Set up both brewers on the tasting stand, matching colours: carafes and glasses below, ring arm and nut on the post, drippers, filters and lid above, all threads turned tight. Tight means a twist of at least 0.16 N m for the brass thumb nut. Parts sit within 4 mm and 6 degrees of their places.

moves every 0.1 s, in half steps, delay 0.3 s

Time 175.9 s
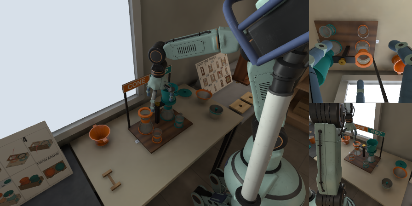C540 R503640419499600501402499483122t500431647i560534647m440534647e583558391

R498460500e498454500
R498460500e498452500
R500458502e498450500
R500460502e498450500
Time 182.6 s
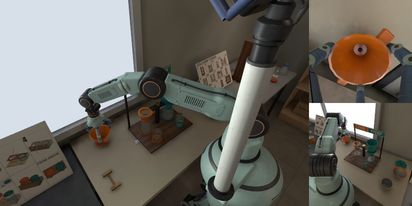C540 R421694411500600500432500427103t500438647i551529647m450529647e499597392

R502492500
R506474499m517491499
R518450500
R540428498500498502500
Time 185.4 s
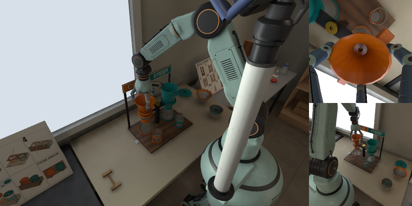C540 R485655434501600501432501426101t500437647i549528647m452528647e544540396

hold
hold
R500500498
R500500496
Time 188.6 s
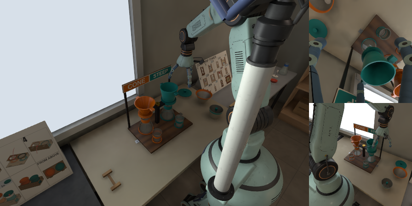C540 R544643474500600500433500426142t500420646i569540647m430540647e570534404

R585576553502496498500
R585578553502496498500
R585580552502496500500
R577582547502496500500
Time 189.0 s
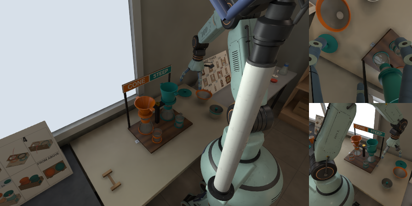C540 R564657487500600499432499426142t500420646i569540647m430540647e574542419

R566580541
R543566527500498498500
R525550515
R509528507
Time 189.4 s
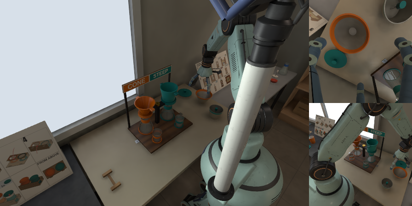C540 R582674498499600500435499424142t500420646i569540647m430540647e582553433

hold
R498500500502500500500
hold
hold
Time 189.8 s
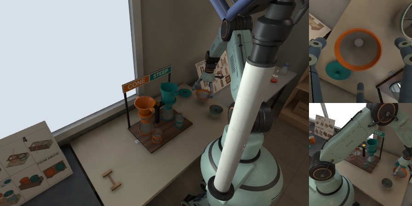C540 R588685502500600499436499423142t500420646i569540647m430540647e585561440

R498520498
R496538498
R496538500
R498528500
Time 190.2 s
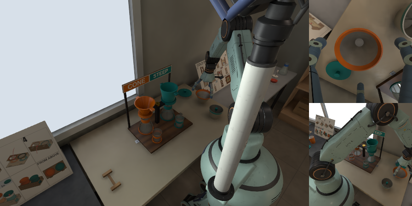C540 R588685502500600500436500423142t500420646i569540647m430540647e585561440

R500518500
R500512500
hold
hold
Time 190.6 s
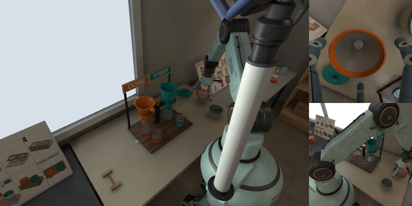C540 R587692501500600500436500423142t500420646i569540647m430540647e584565443

hold
Rt500512500i490494500m510494500
hold
Rt500511500i490494500m510494500
Rt500506500i491495500m509495500
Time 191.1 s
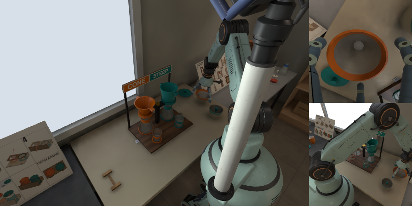C540 R587693501500600500436500423142t500420646i569540647m430540647e584566444

Rt500505500i496498500m504498500
Rt500504500i496498500m504498500
Rt500495500
Rt500496501i496497501m505497501
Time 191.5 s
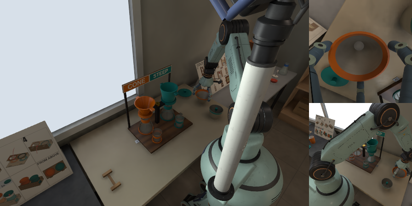C540 R587693501500600500436500423116t500434647i557533647m443533647e584566444

Rm504497501
Rt500504500i493496500m507496500
hold
hold
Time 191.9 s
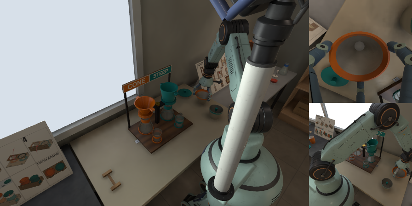C540 R587693501500600500436500423115t500431647i555532647m444532647e584566444

R498490498
R496472498
R481448488500502500500
R459426473
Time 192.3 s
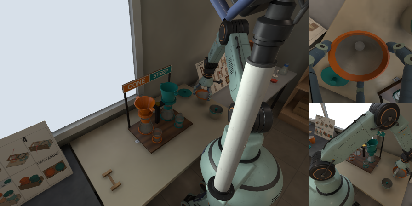C540 R587693501500600500436500423113t500431647i554530646m446531646e584566444

R440414459500504500500
R429414448498506500500
R424416441498506500500
R426418440498508500500
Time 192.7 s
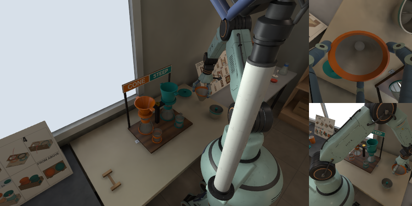C540 R583683499500600501435500424113t500431646i554530646m446531646e582558438

R431416436498508500500
R435414431498508502500
R442412425498508502500
R446412422498508500500
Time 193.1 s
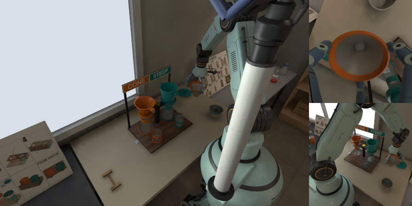C540 R568665486500600501431501428112t500431646i554530646m446531646e575544422

R450416420498506500500
R449420416
R441426415498502502500
R427438416
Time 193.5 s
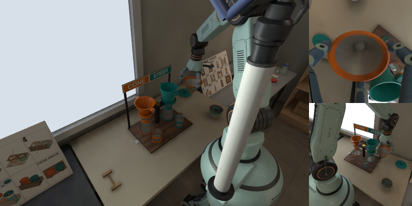C540 R555646470500600501427501432112t500431646i554530646m446531646e573533402

R412454422498498500500
R399472433498492500500
R387486445498488502500
R380496457498486502500
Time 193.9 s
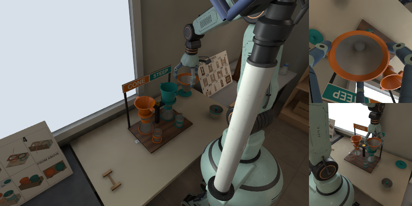C540 R542630452500600501425501433112t500431646i554530646m446531646e576527383

R377502464498486502500
R376506472498484502500
R378514477500482502500
R387522482500482502500
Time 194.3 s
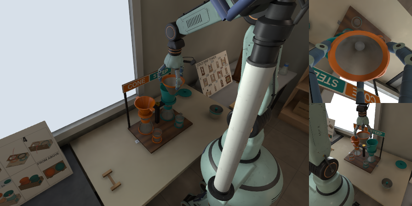C540 R519626439501600501431501428112t500431646i554530646m446531646e572527382

R409530488500486502500
R440534493500490502500
R468526497
R488512501
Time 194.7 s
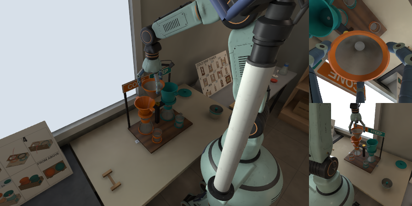C540 R494628434501600501440501420112t500431646i554530646m446531646e559532388

hold
hold
Ri495496501
R500514502
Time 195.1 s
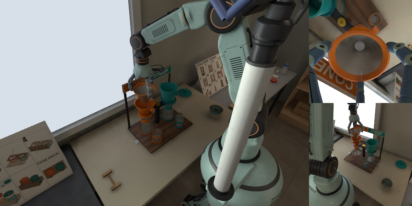C540 R485633433500600500444501417112t500431646i554530646m446531646e552535391

R498538504
R498558504
R500572502
R500566500
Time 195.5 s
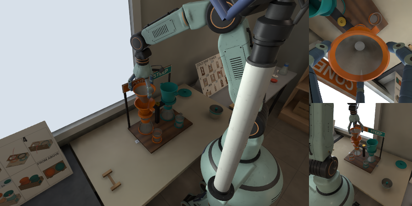C540 R485634433500600500444500417113t500431646i554530647m446531646e552535391

R500544500
R500526500
R500514500
R500508500
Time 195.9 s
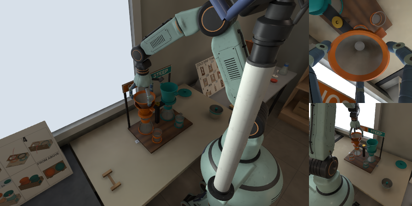C540 R485648433500600500444500417113t500431646i554530647m446531646e547538395

hold
hold
hold
Rt500502500i497499500m502499500
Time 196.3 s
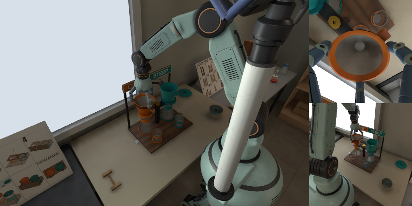C540 R485652433500600500444500417113t500431646i554530647m446531646e545540396

Rt500501500i500500501m500500501
Rt500498500i502501500m498501500
Rt500496500i504502500m497502500
Rt500491500i509506500m490506500
Rt500494500
R500492500t500499500m494504500
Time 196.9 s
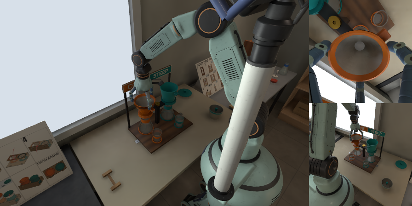C540 R485652433500600500444500417116t500430646i556531647m445532647e545540396

R500486500
R500478500
R500474500t500501500
R500482500i499500500
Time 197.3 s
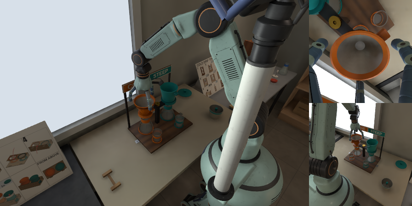C540 R485651433500600500444500417133t500424646i564537647m436537647e545539396

hold
hold
hold
hold
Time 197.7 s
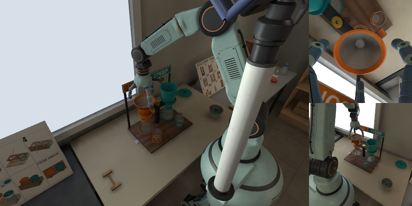C540 R485647433500600500444500417132t500426646i564537647m436537647e547538394

R512486499500502500500t500512501i490495500m510494500
R528470501500506500500
R556466504500514500500t500510500i491495500m510494500
R584470507500520500500t500505500i491494500m510494500
R602478509500526500500t500504500i491494500m510494500
R609488512500530500500t500504500i491494500m510494500
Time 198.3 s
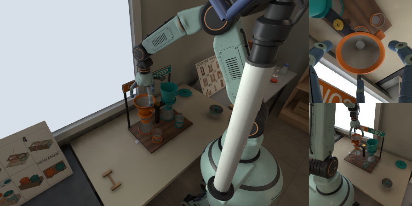C540 R488644433500600501442500419116t500434647i557533647m443533647e550536393

R609496514498532498500t500506500i490494500m510494500
R609500514498534498500t500508500i490494500m510494500
R609504516500534498500t500509500i490494500m510494500
R607506518500534498500t500509500i489494500m510494500
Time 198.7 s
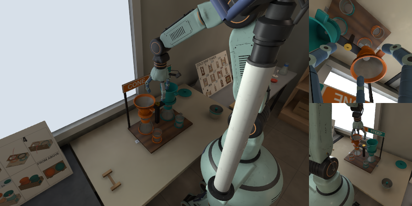C540 R508640435499600501428500431095t500440647i547527647m454526647e564530388

R606512522500534498500t500509500i489494500m511494500
R604520523500534498500t500511500i489494500m511494500
R601532529500534498500t500512500i490494500m510495500
R595542532500534498500t500513500i495497500m505497500
